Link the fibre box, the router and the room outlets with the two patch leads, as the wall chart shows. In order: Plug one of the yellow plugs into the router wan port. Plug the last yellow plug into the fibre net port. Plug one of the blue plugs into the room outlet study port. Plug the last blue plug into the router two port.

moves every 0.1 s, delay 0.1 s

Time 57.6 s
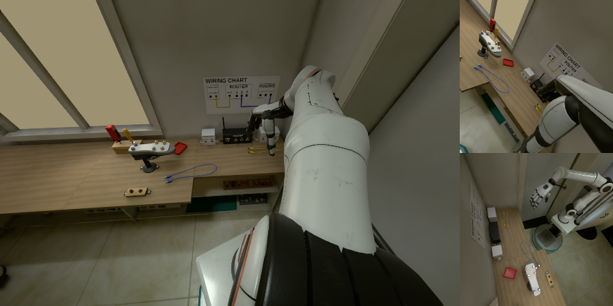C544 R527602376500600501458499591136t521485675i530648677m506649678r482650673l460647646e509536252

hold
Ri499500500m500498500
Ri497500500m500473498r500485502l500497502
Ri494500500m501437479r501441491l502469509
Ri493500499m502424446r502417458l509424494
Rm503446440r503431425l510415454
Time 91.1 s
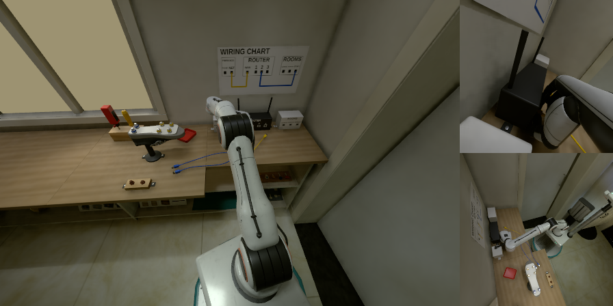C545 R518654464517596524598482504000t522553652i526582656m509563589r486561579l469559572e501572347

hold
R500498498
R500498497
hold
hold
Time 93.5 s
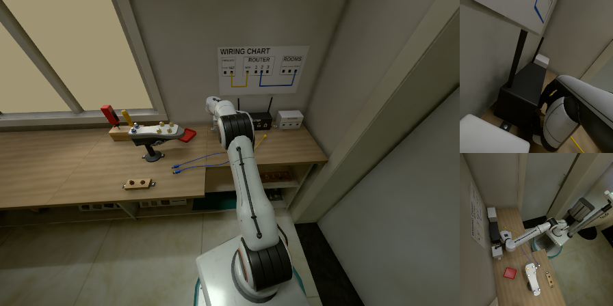C545 R518654464517596524598481504007t522547653i525588656m509563591r486560581l469558573e501571346

Rt502499501m500499510r500498509l501498507
Rm500500503l501500505
Rm500500503r500499506l500501504
Rm500500503l501500502
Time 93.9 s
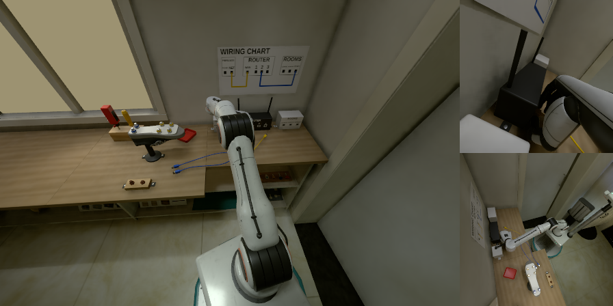C545 R518654464517596524598481504008t524545654i525588656m509561601r486557590l469557581e501571346

Rr500500503l500500502
Rm499501503
R500498499l500499501
R500493497l501499501
R503486494500501500500m500500501
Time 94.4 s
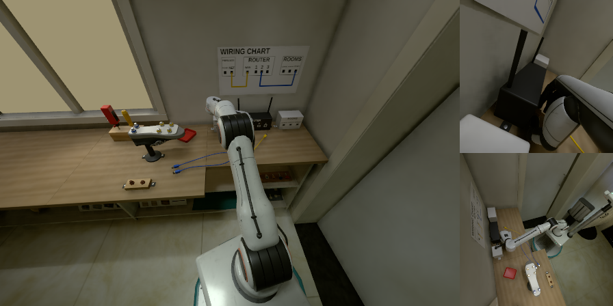C545 R518654464517596524598481504008t524545654i525589656m509562605r486557594l469557583e501571346

R509476489501502501500
R518472486502505502500
R527474484505512503500
R534482484507519504500
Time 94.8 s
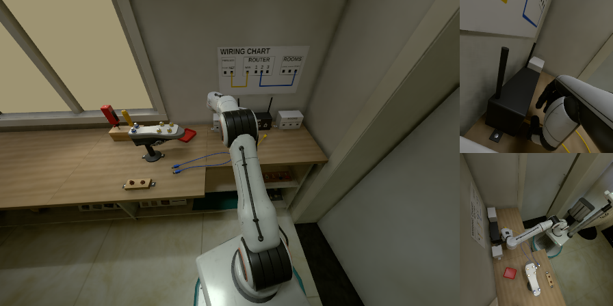C545 R522645460517595525598483500008t524545654i525589656m509561605r486557594l470556584e503565342

R537489484509524505500
R535497484510525504500
R530507483510524503500
R524516483510522502500
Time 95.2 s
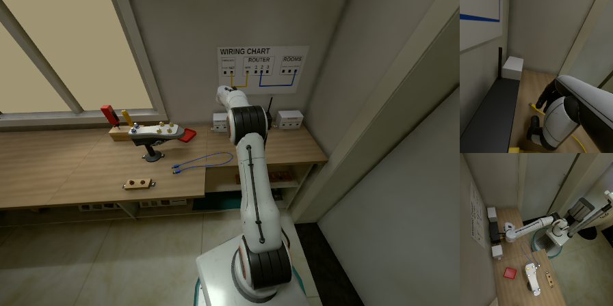C545 R539640453520592533593493463008t524545654i525589656m509561605r486557594l470556584e509562340

R514521484508519501500
R505522487505514500500
R500516491503508499500
R500510494501504500500
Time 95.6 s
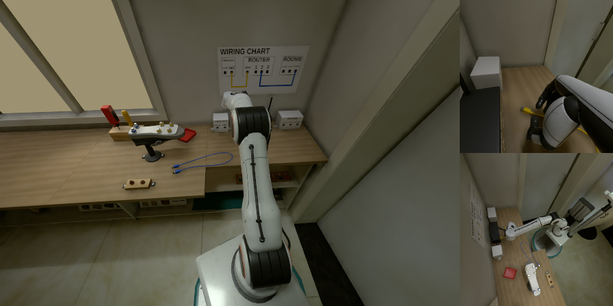C545 R544649447527589537581500441008t524545654i525589656m509561605r486557594l470556584e510563342

R500503497500502500500
R500500499500501500500
hold
hold
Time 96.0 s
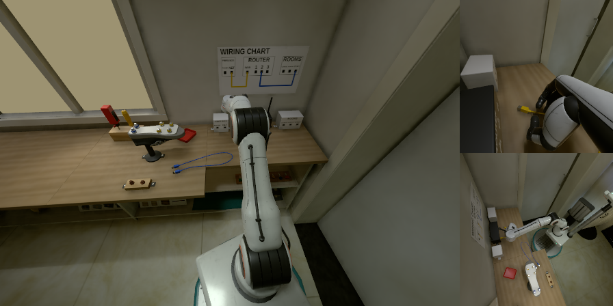C545 R544651446529588537579500439008t524545654i525589656m509561605r486557594l470556584e510564342

R504500500499499504500t500503500i500497500
R508501501498497509500t500504500i501495500
R513501502498496513500
R515502503497495516500t500501500i500498499m500501500
